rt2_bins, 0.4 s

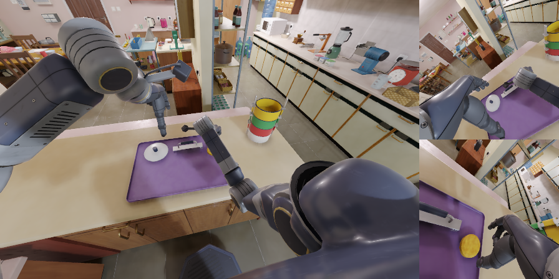R 572 -283 105, -10 -14 -99, 81 -58 0, 50, tips 15 4 126, 20 93 127, 5 44 97, -10 40 66, -21 39 60. L 466 -62 417, 3 -7 -100, -95 32 -5, 96, tips 15 12 123, 21 -106 124, 4 -106 125, -13 -107 122, -28 -104 102. Base. Camera 107 -36 681, 61 -30 -73, -44 -90 0

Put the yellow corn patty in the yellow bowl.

0 128 128 128 128 128 128 66 128 126 128 125 129 128 128 127 121 128 128 128 128 128 128 128 128 128 128 128 128 0 128 128 128 128 128 128 128 128 128 128 128 128 128 128 128 128 128 128
